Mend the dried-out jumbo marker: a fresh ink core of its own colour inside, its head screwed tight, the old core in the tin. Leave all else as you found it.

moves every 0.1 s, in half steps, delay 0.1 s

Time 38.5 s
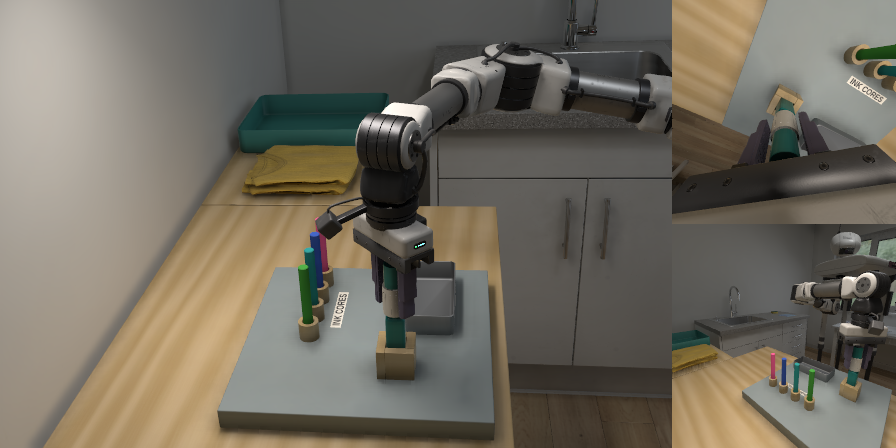C527 R505645476500600500453500588041e553594552

R501500498502610501500
R500500500500610500500
R500500500500602500500
R500500500500564500500
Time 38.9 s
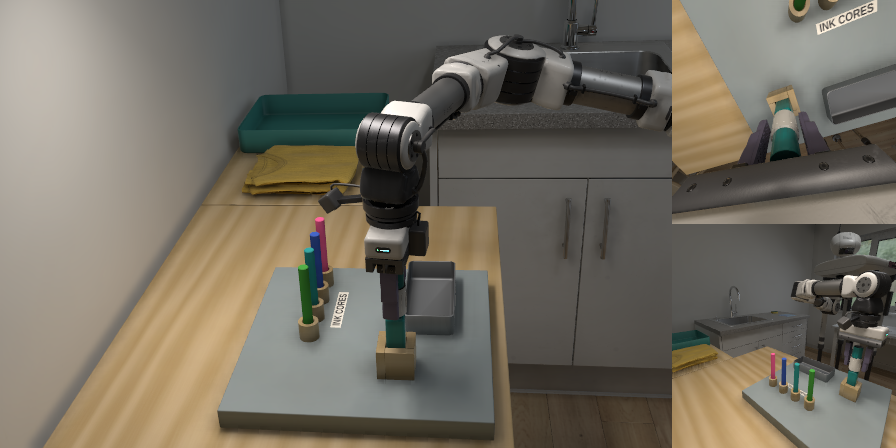C527 R505645476500600500534500594041e554591552

R500500500500524500500
hold
hold
R500500500500498500460
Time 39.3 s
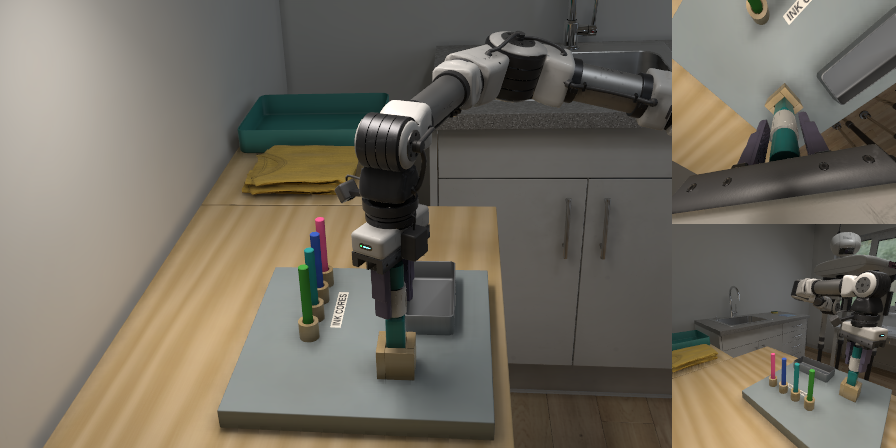C527 R505645476500600500559500581041e554590552

hold
hold
hold
hold
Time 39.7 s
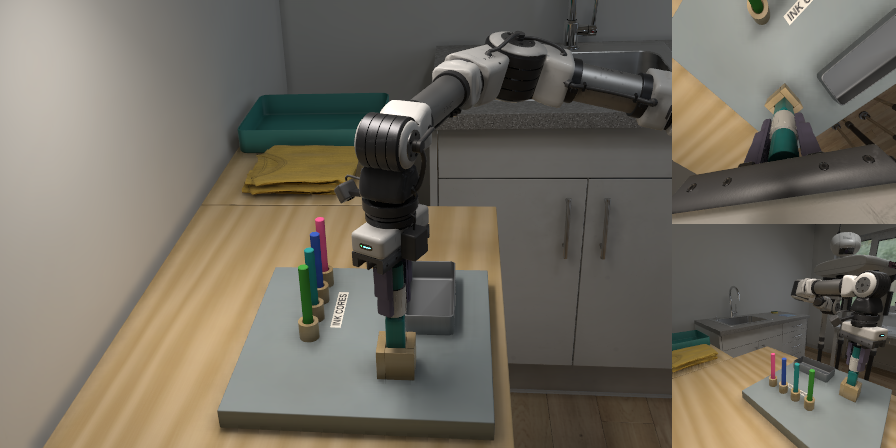C527 R505645476500600500559500581030e554590552

hold
R500500500500494500500
R500500500500454500500
R500500500500412500500
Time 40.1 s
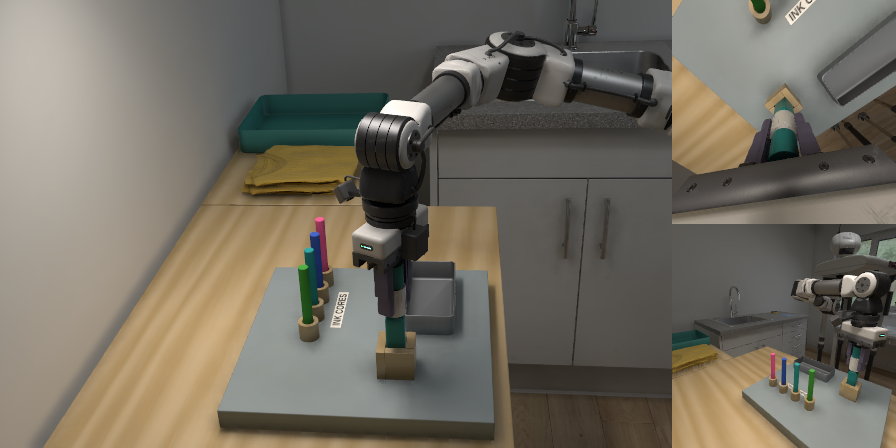C527 R505645476500600500554500584030e554590552

R500500500500394500500
R500500500500390500500
R500500500500388500500
R500500500500388500500
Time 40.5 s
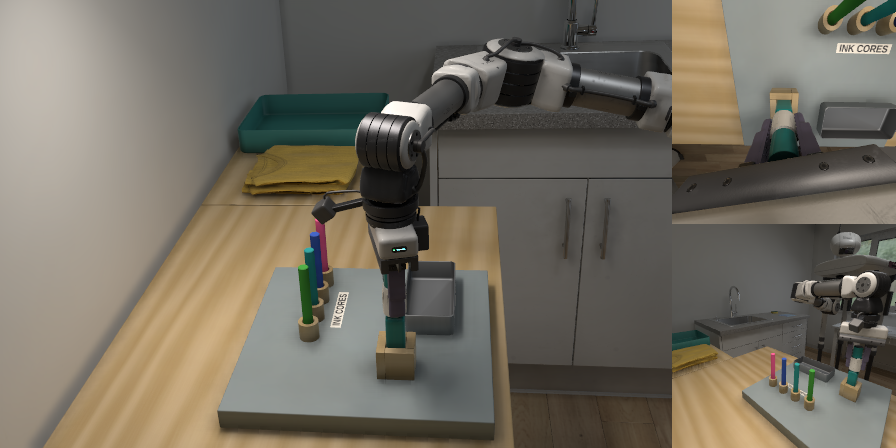C527 R505645476499600500478499598030e554592552

R500500500500390500500
R500500500500390500500
R500500500500388500500
R500500500500388500500
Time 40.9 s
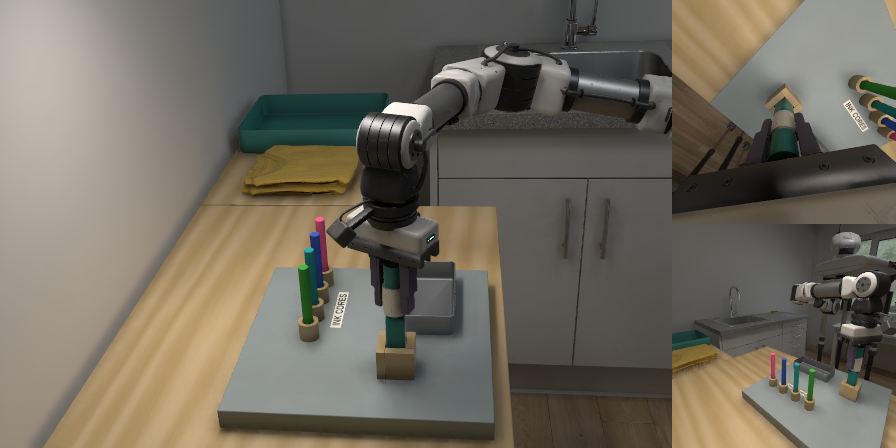C527 R505645476499600500413499549030e553595552

R500500500500388500500
R500500500500388500500
R500500500500388500500
R500500500500388500500
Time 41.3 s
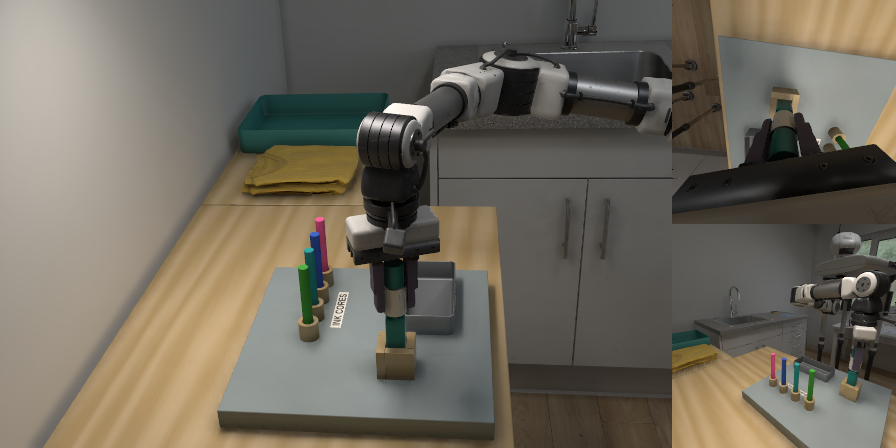C527 R505645476499600500405499468030e553597553

R500500500500388500500
R500500500501388498500
R501500498501388498500
R501500498500388500500
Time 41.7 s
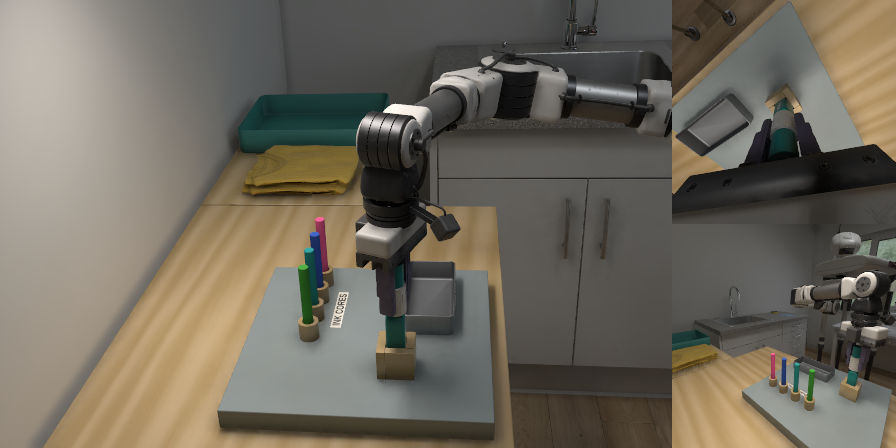C527 R505645476499600500460500408030e553598552

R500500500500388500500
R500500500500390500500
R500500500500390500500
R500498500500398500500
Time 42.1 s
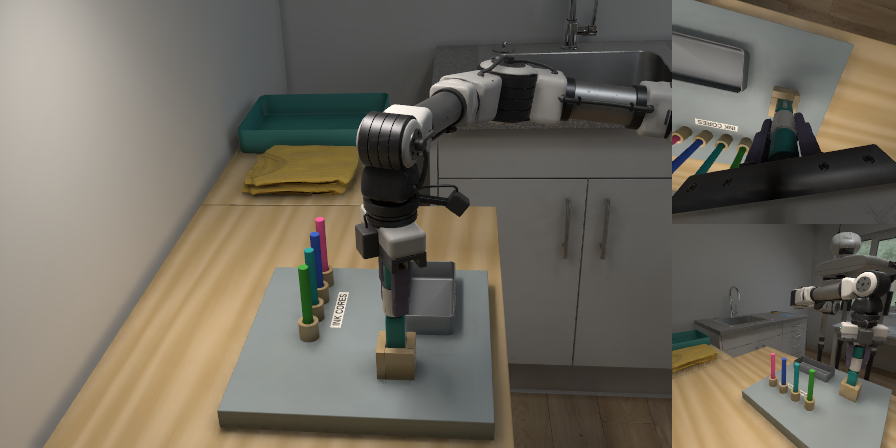C527 R505645476499600500541500409030e552600552

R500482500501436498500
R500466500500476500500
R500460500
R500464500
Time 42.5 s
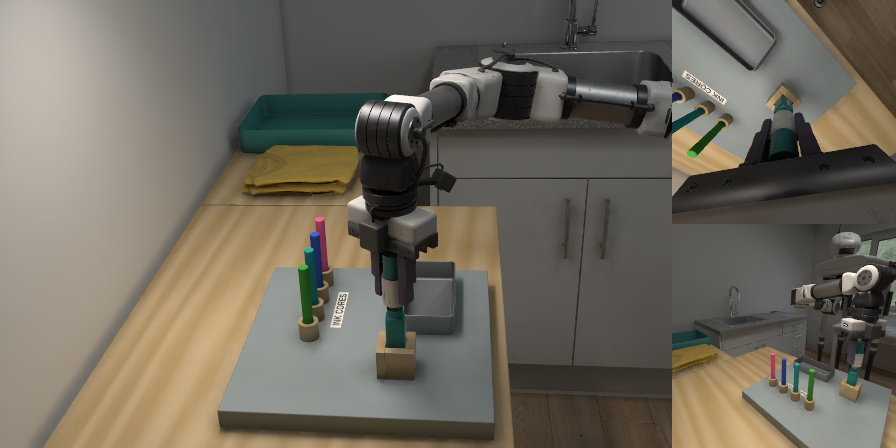C527 R505640476499600500573501432030e552598552

R501480498
hold
hold
hold
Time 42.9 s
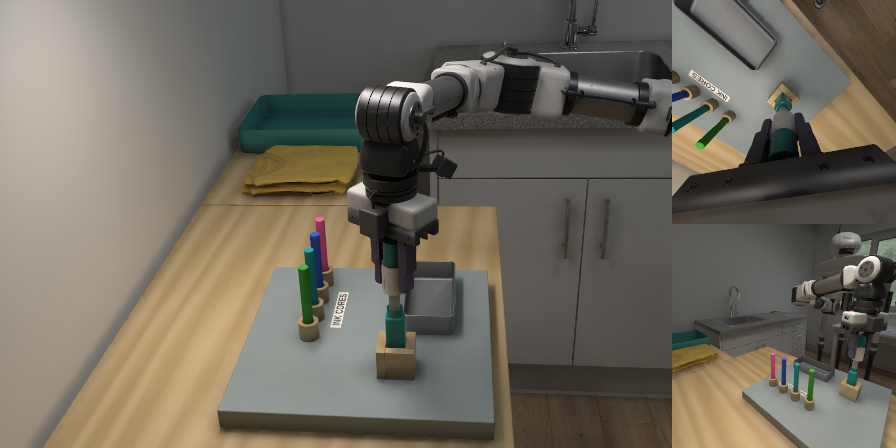C527 R505637476499600500573501431030e553596551

R502486501500512500500
R507476499500526500500
R526480496500538500500e502492505
R549492494501546498500e503500517
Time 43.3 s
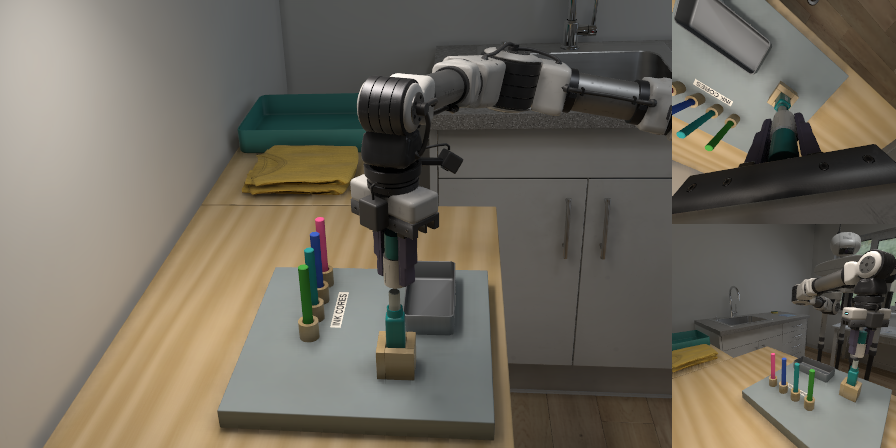C527 R506633476499600500563501423030e553594551

R570504490501560498500
R580514488500572500500
R569538490500580500500
R549564494498584499500
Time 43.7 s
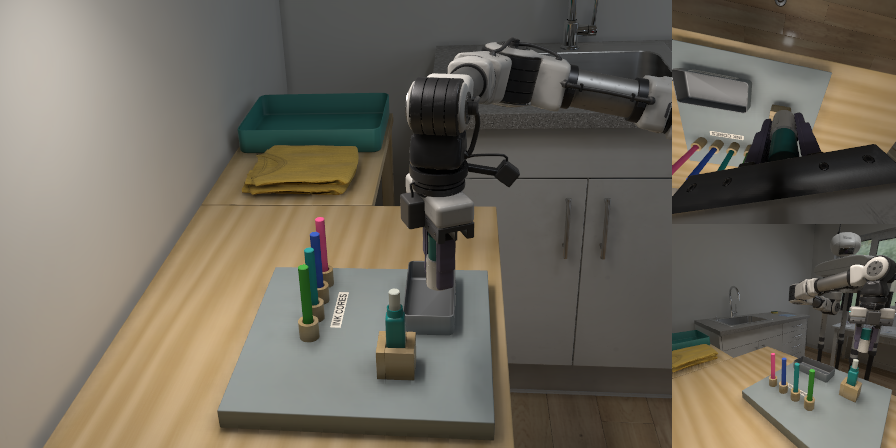C527 R521635474499600500521501402030e554594556

R526586496498582499500
R509596500500574500500
R500594500500552500500
R500586500500530500500
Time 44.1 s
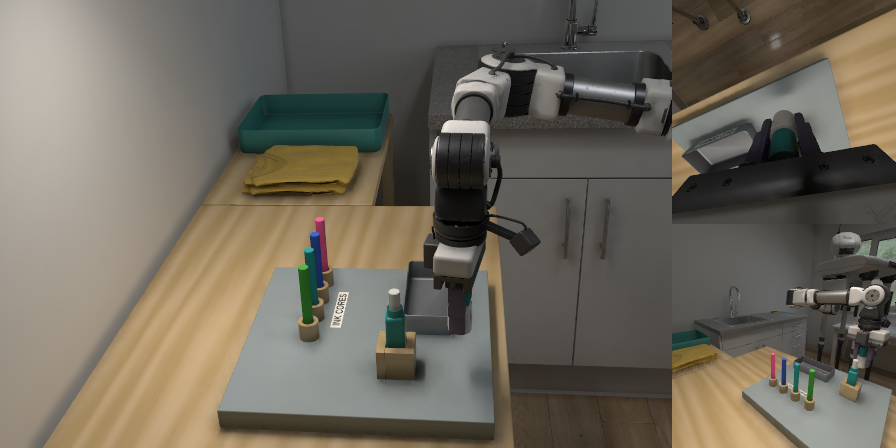C527 R526654473499600500465500406030e554600559

R500566500
R500544500
R500530500
R500520500
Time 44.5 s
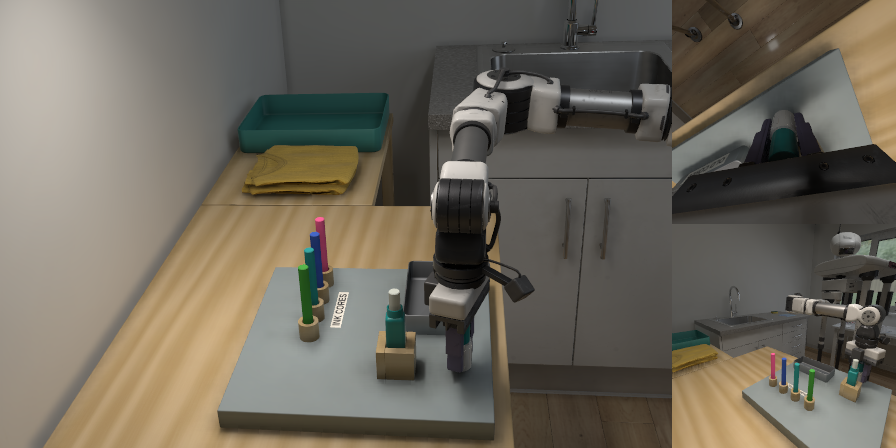C527 R526667473499600500457500410030e553606560

R500510500
hold
R500500500
hold
R500500500500502500523
hold
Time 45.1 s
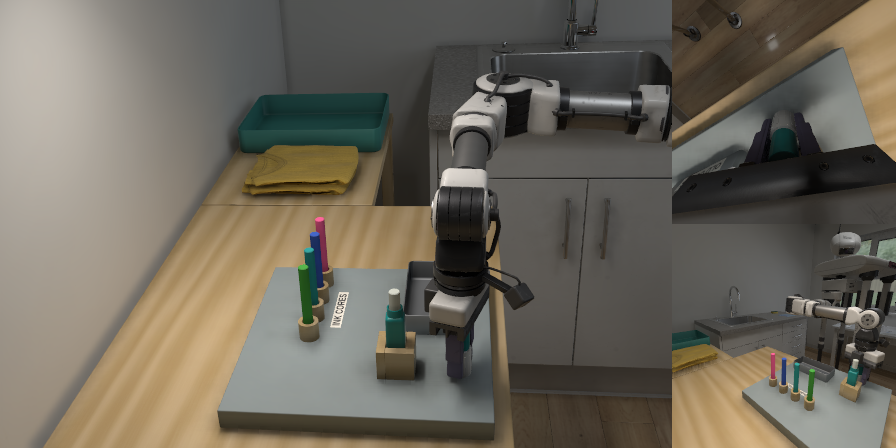C527 R526669473499600500457500410030e553608560

hold
hold
hold
hold
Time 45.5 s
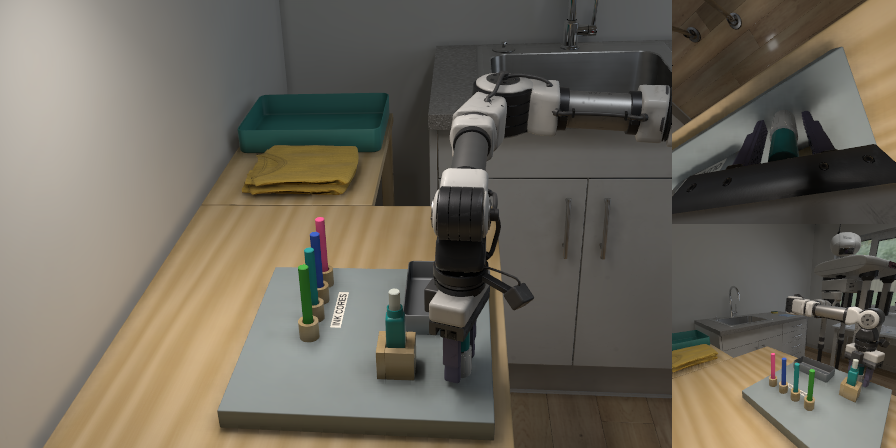C527 R526669473499600500456500410053e553608560

hold
hold
R500482500
R500462500
R500442500
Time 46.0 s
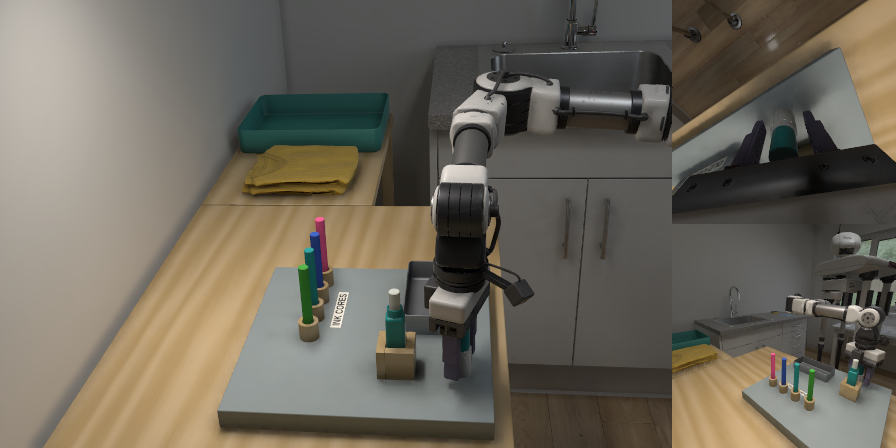C527 R526667473499600500456500410053e553607560

R500428500500506500500
R500422500500528500500
R497420501500552500500
R490416502500572500500
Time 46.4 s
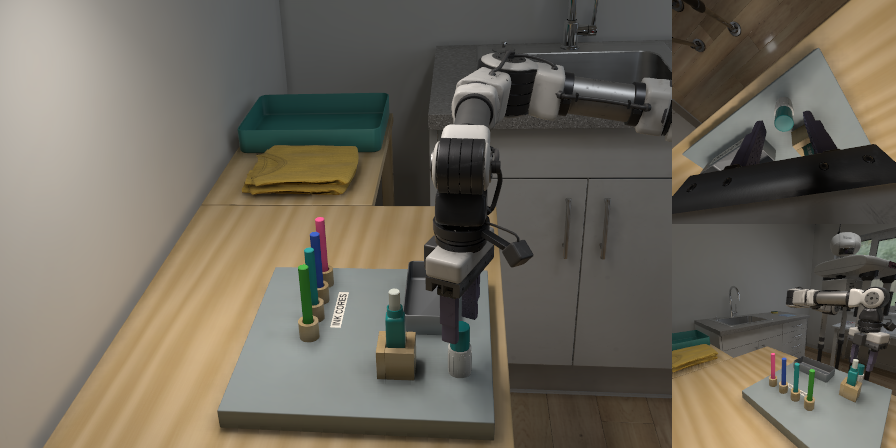C527 R526651473499600500444500417053e554599559

R481418502500584500487
R457438507500590500500
R434466509500592500500
R427488511500580500500
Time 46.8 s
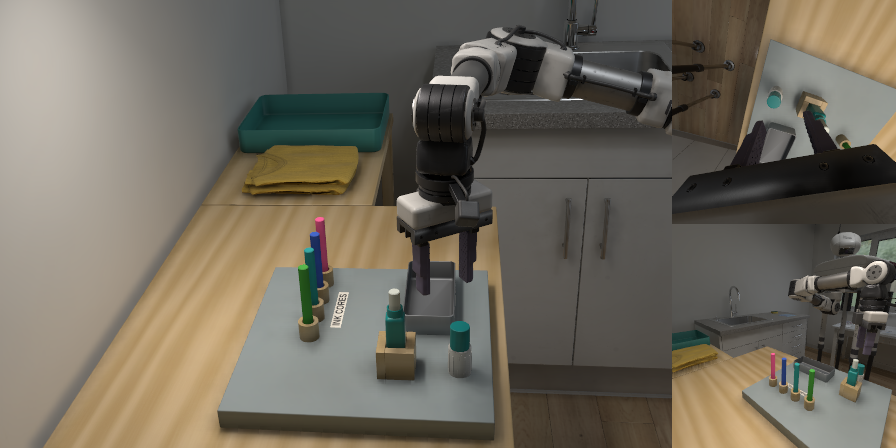C527 R519636474499600500406499467053e555589557

R430500510499564502500
R446506508499546502500
R464506506502530501500
R483502503502516501500
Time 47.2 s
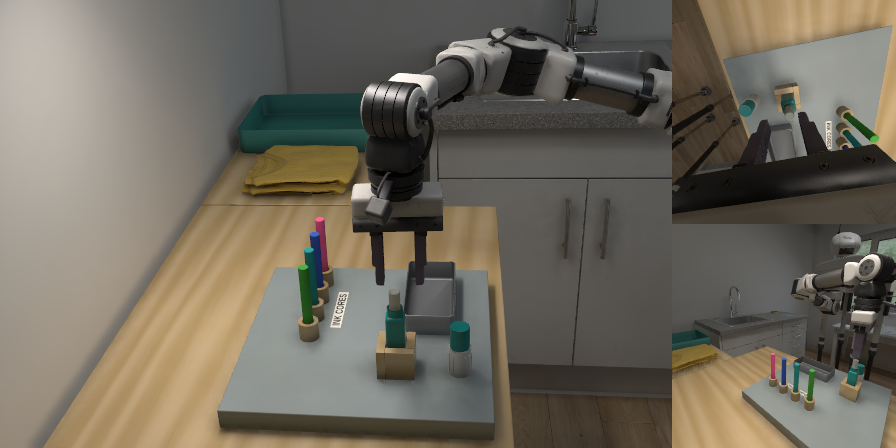C527 R506636476500600500401500510040e555588552

R496500500
hold
hold
R500518500500498500497
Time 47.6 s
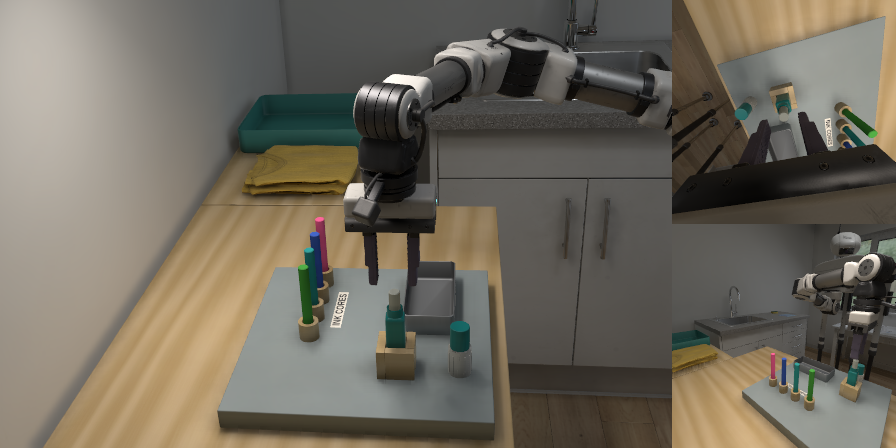C527 R505636476499600500401499515040e555588551

R500534500
R500538500
R501534498
R501522498
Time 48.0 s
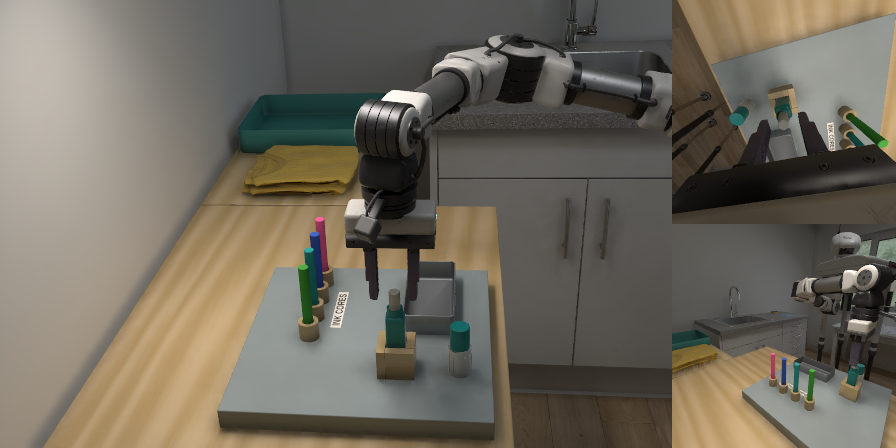C527 R504642476499600500401499514037e554591552

R500508500500500500497
hold
R500498500500500500497
hold
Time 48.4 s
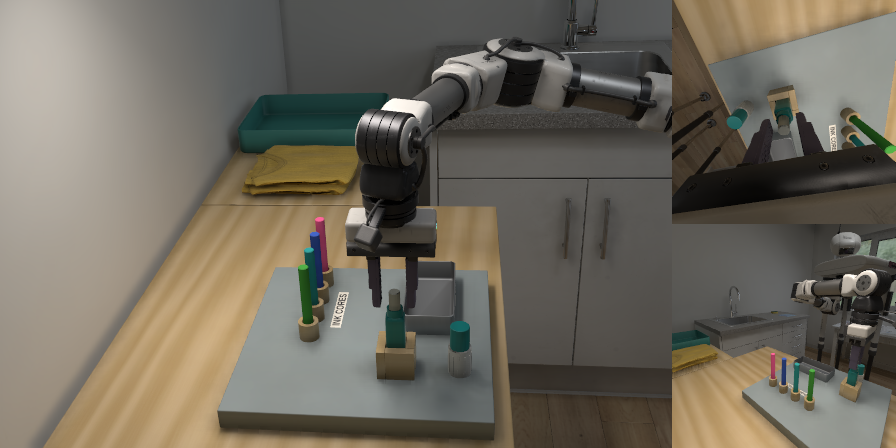C527 R505644476499600501401499514031e554592552

R500500500500500500497
R500500500
R500500500500500500497
hold
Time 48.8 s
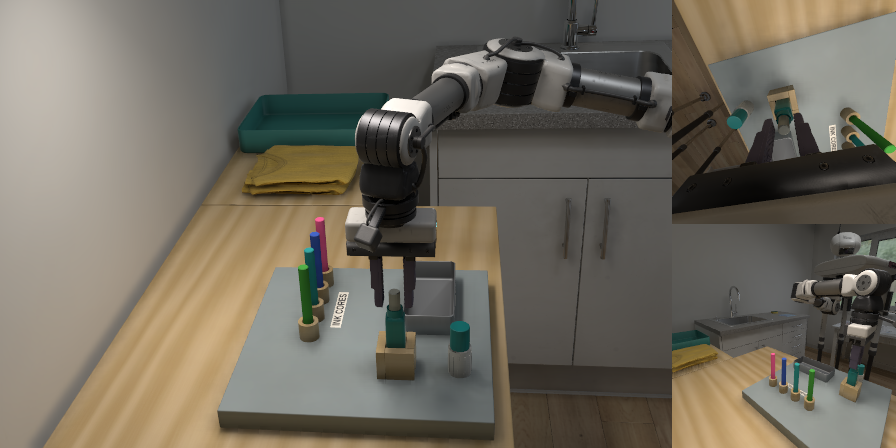C527 R505644476499600501401499514025e554592552

R500500500500500500497
hold
R500500500500500500497
hold
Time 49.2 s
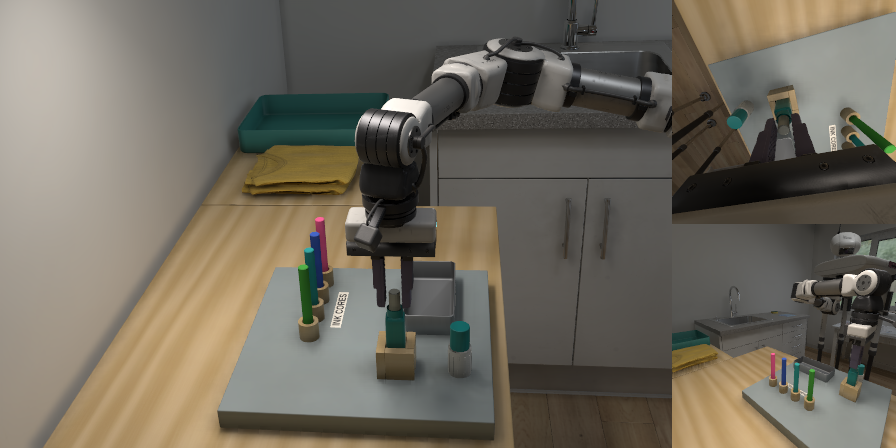C527 R505644476500600501401499514019e554592552

R500500500500500500497
hold
R500500500500500500497
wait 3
R500478500
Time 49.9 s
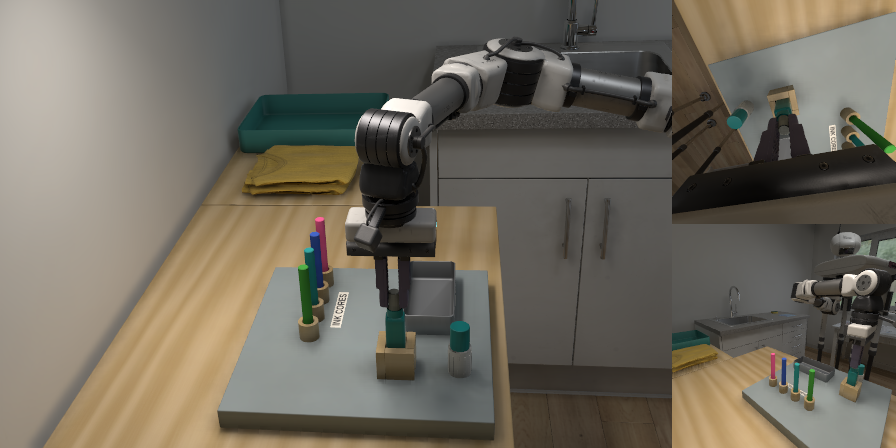C527 R505644476500600501401499514014e554592552

R500454500
R500432500
R500420500
R498412499
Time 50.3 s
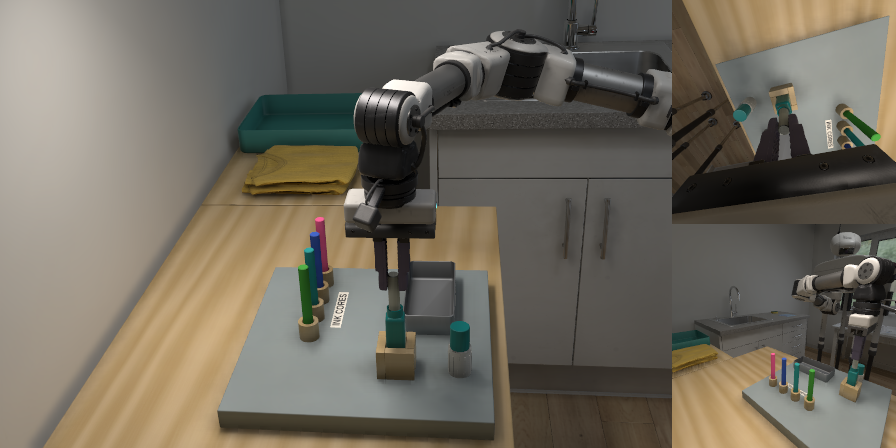C527 R505635476499600500401499514014e555588551

R499416502
R506436511497500501500
R510460527495500502500
R520482553488500501500
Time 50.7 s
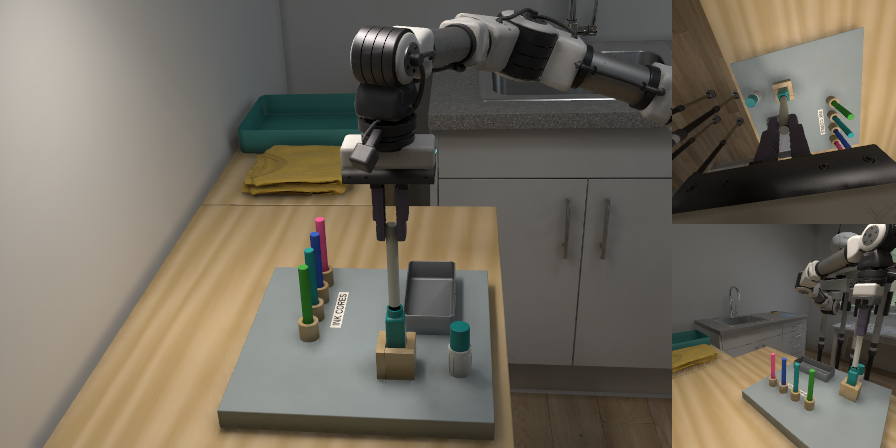C527 R505618477499600500401499514014e557580549

R530502573482500501500
R535524582472500503500e529540639
R535540582464500506500
R534556579457500507500
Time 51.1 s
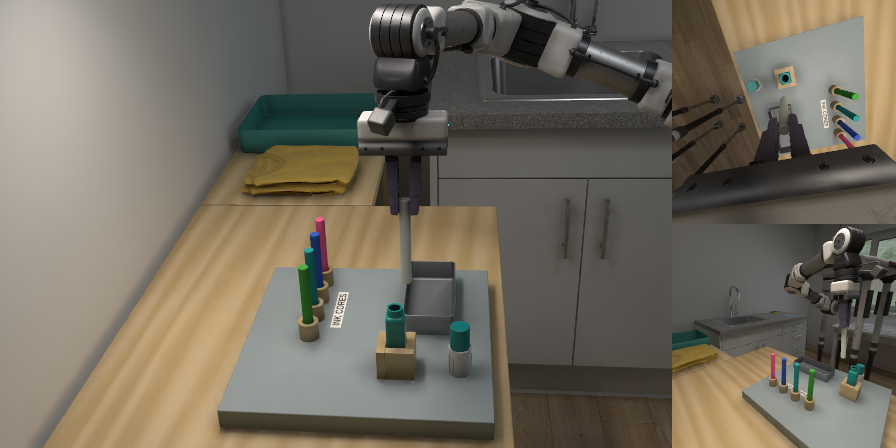C527 R511618491497599487401499514014e562583571

R534562570454500505500
R529556562456500504500
R523548550463500503500
R516534536472500503500
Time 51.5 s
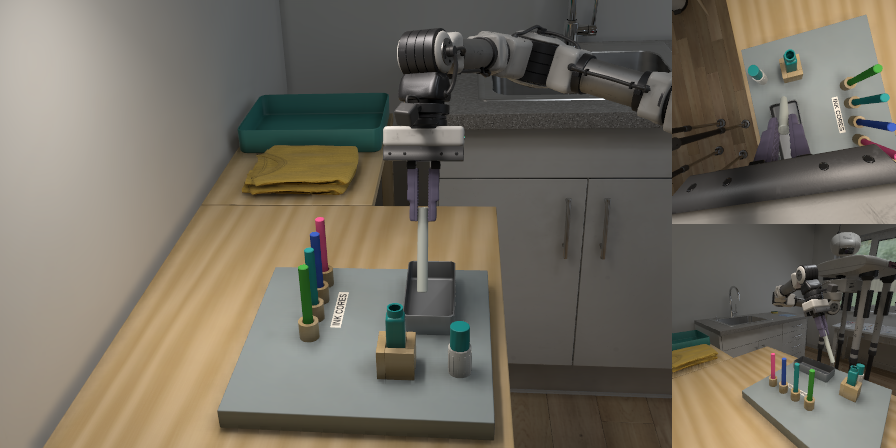C527 R517630507493590456401499514014e575604601

R511522525481500502500
R506512511
R503506503
hold
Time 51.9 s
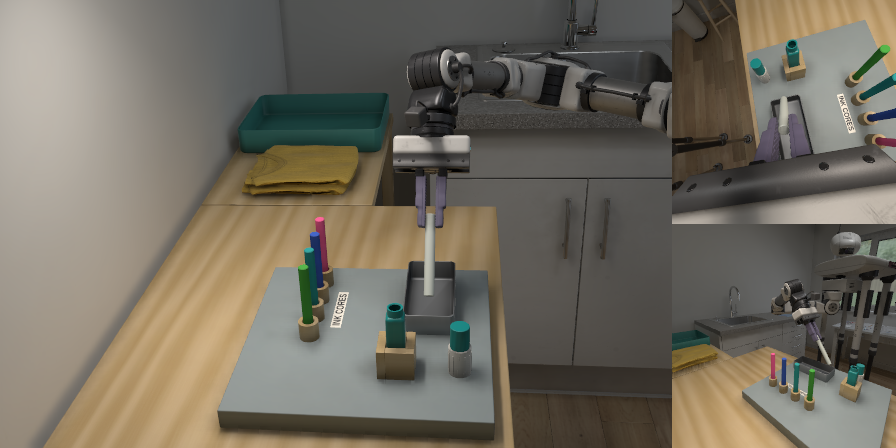C527 R520636513491582443401499514014e584616609

hold
R499518502
R498536504500498500500
R498546505
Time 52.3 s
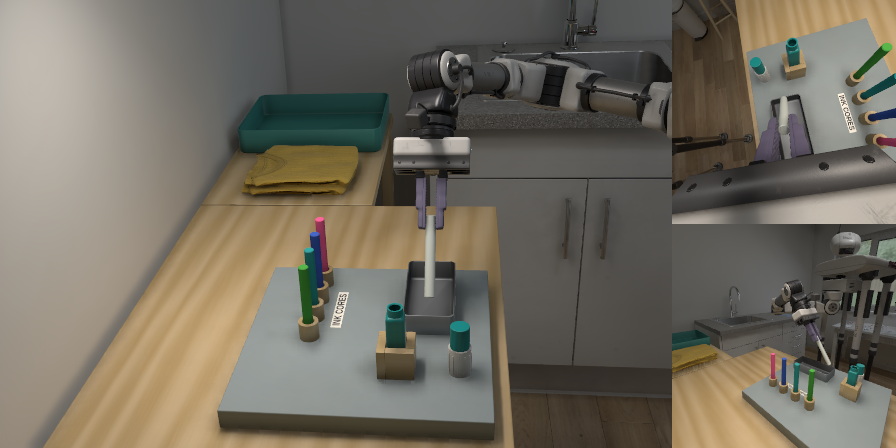C527 R520637513491582444401499514014e584617609

R498548505
R498542508
R501532512
R503528521
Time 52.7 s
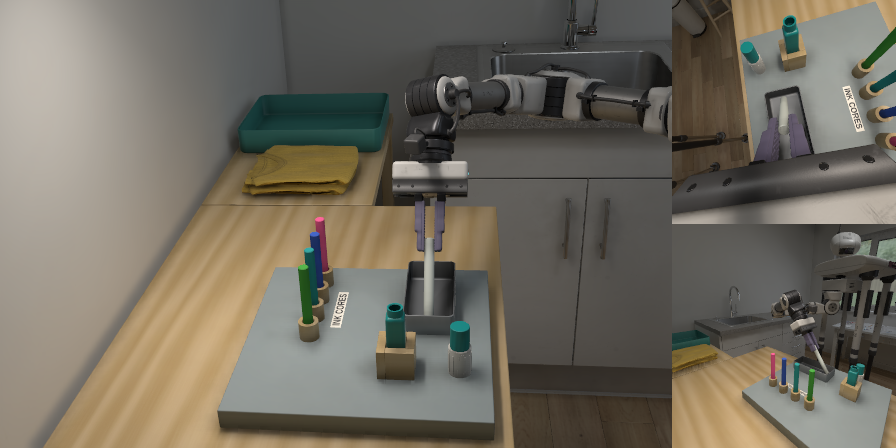C527 R519647514492582443401499513014e586622610

R506530531
R505538533
R504540530
R504542526
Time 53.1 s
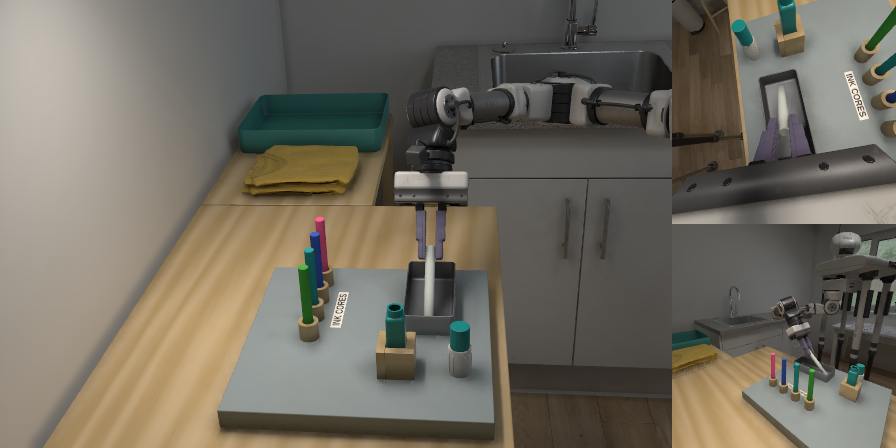C527 R520654520491582443401499514015e591627613

R504542524
R502540519
R502536514
R501522507
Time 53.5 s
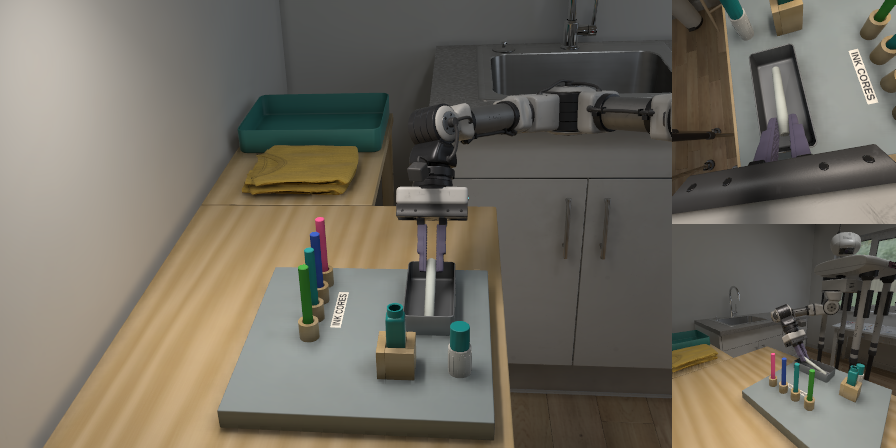C527 R521663525492582443401499513015e595632615

hold
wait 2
R500500500500500500520
hold
hold
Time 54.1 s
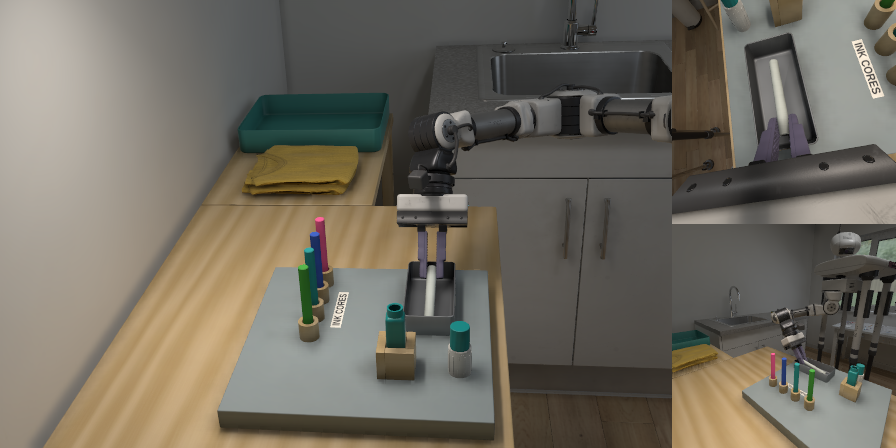C527 R521665526492582443401499514014e596633615

hold
hold
hold
hold
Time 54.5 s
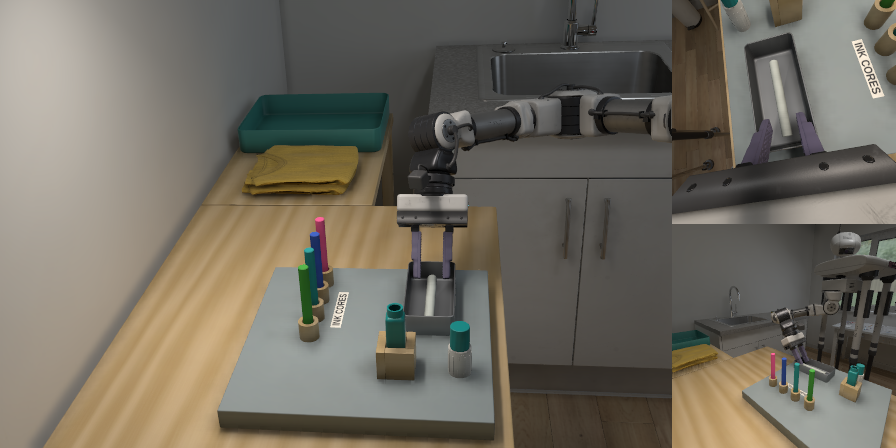C527 R521665526492582443401499514034e596633615

hold
R499484502504500500500
R498464504509500500500
R500440504514500498500
R498422504520500496500
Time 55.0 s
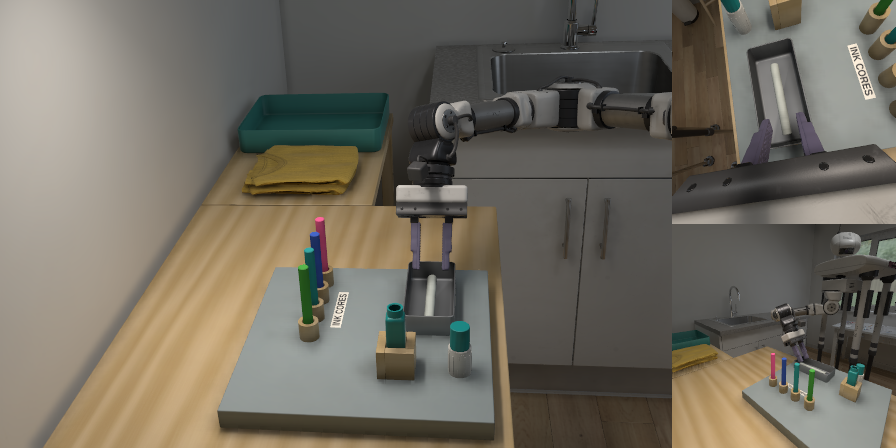C527 R521660527492584447401499514034e595630615

R487410500524500496500
R472410494528500495500
R448428485530500496500
R426450475528500495500
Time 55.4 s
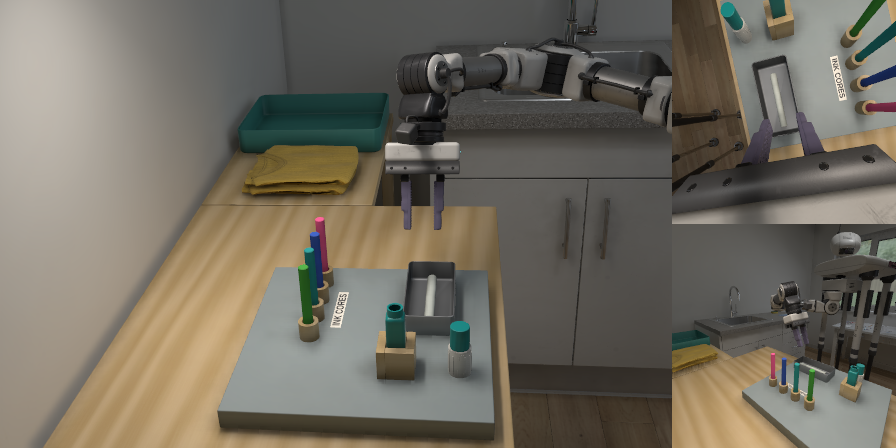C527 R517641526494593464401499514034e585610610

R411474468526500496500
R406492466525500498500
R404500465523500497500
R404502465523500497500
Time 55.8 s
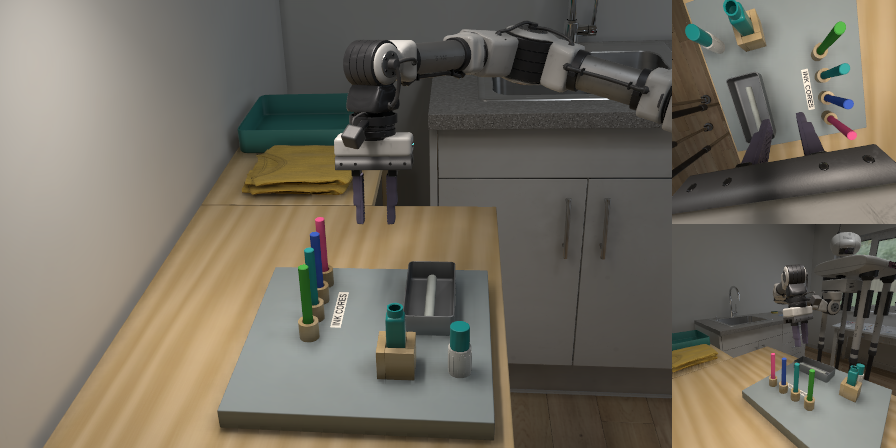C527 R498636519497598482401500513034e568597591

R409502469522500499500
R416502473520500500500
R437502480515500500500
R457504487511500501500
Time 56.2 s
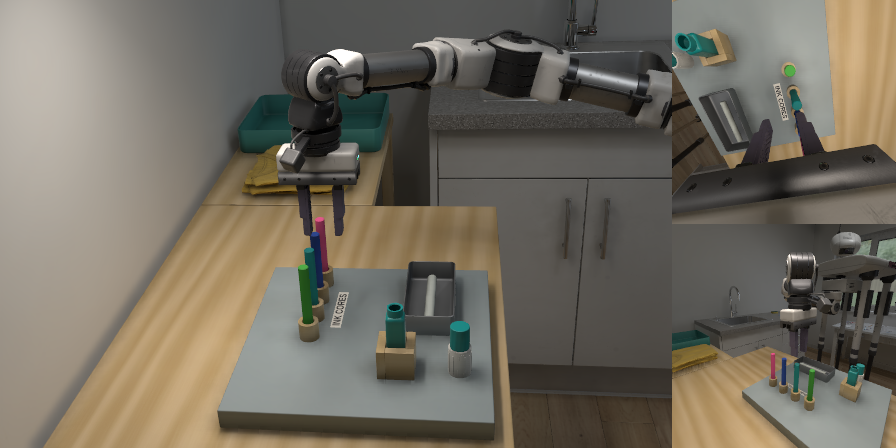C527 R479635512500600497401500513034e556593564

R478504495
hold
hold
R499502502
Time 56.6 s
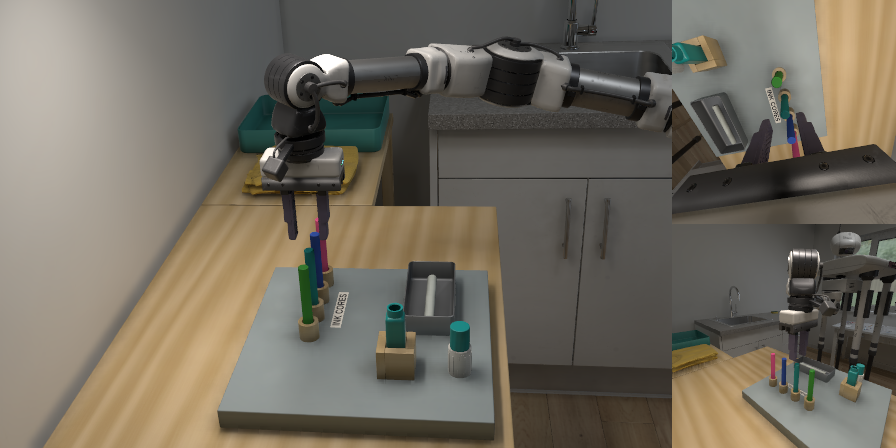C527 R476635510499600500401499513034e554593554

R498504499500500500497
R498520499
R500538500
R499546502
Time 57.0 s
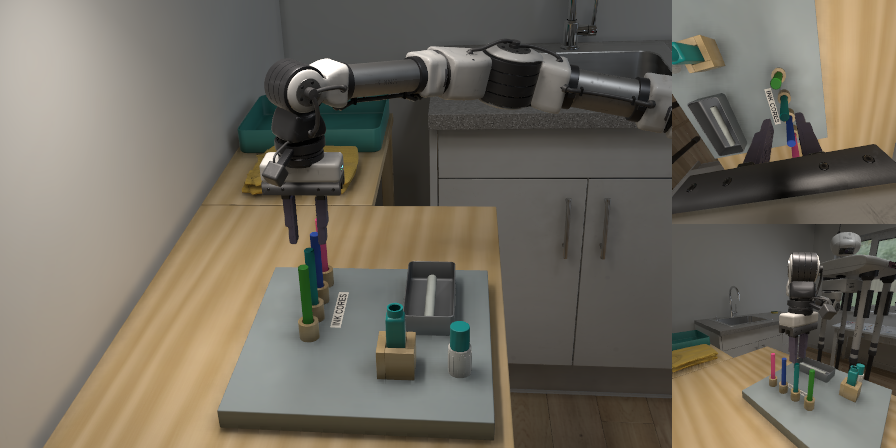C527 R475638510499600500401499513031e554594554

R497540501
R498524499
hold
R500500500
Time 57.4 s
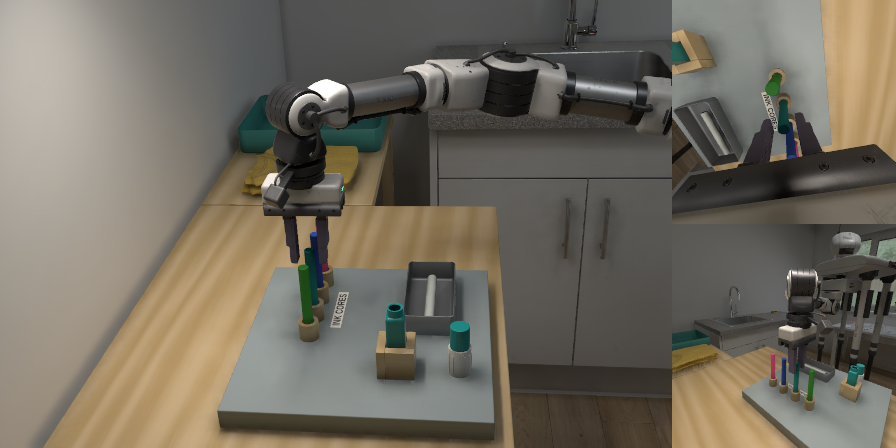C527 R475645510499600500401499513031e553598555

R500500500500500500497
hold
hold
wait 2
R500500500500500500497
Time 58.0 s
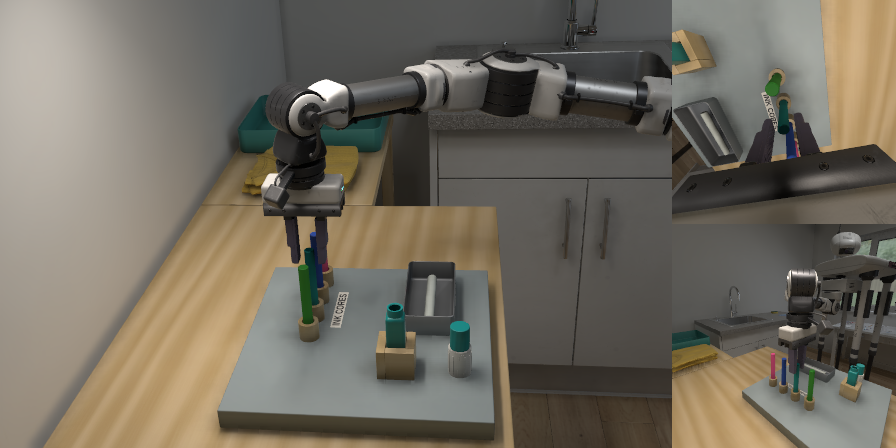C527 R475645510499600500401499513028e553598555

hold
R500500500500500500497
hold
R500500500500500500497
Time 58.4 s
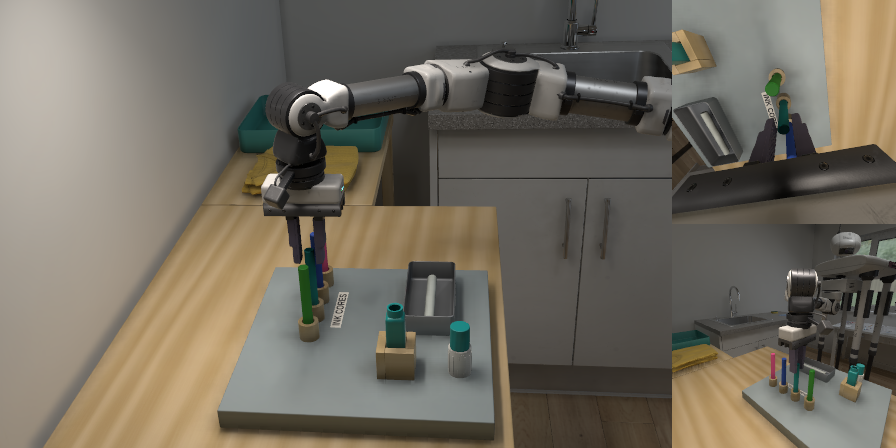C527 R475645510499600500401499514022e553598555

hold
R500500500500500500497
hold
R500500500500500500497
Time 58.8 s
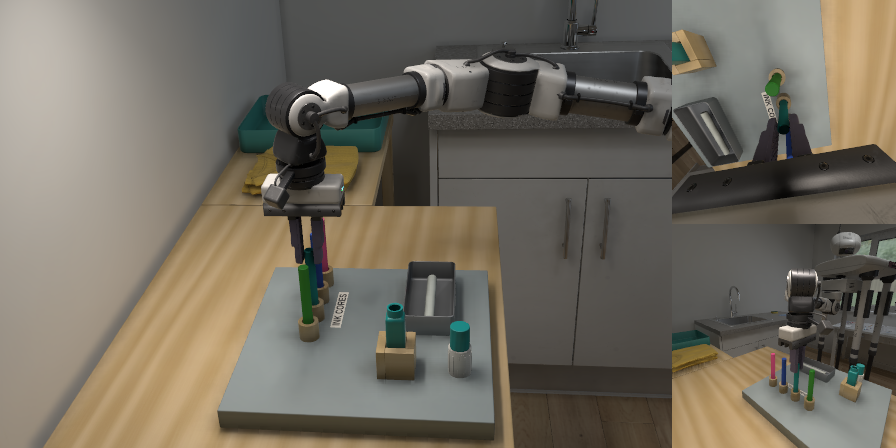C527 R475645510499600500401499513016e553598555

hold
R500500500500500500497
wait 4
R500480500
R500458500
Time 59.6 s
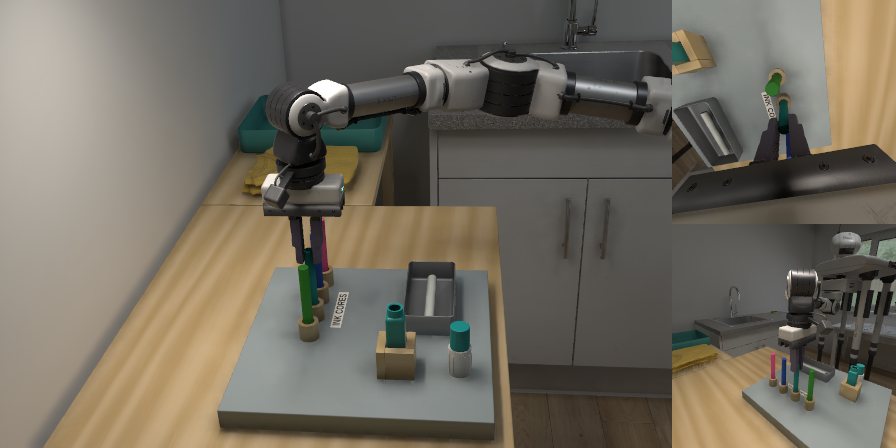C527 R475645510499600500401499514014e553598555

R501432498
R505416494
R521420474
R538434456
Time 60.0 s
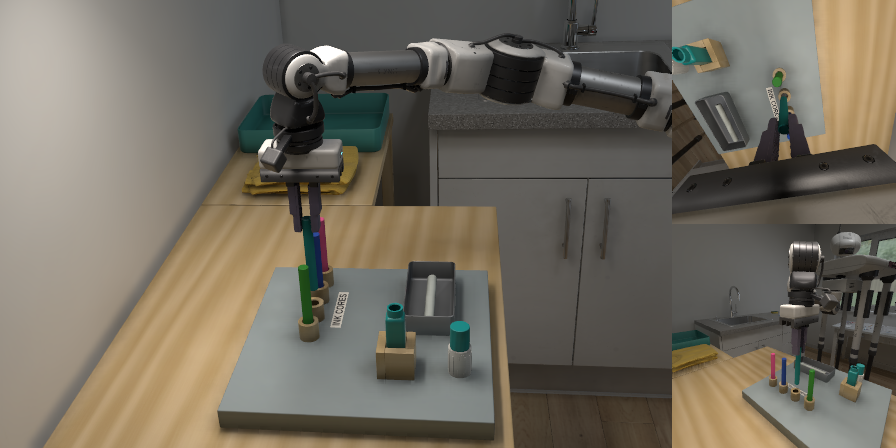C527 R476630509499600500401499514014e554591552

R552450438
R562462427
R567470421
R567474421
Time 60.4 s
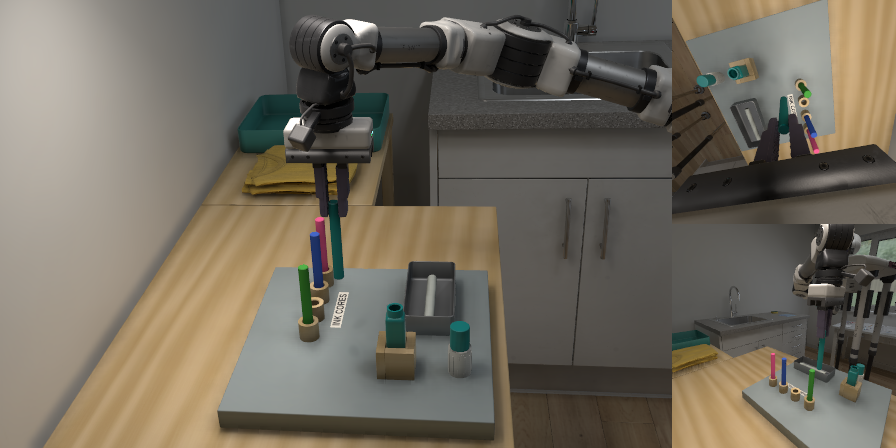C527 R488619495499600500401499513014e556585551

R564484423
R558492430
R546502446
R532508464
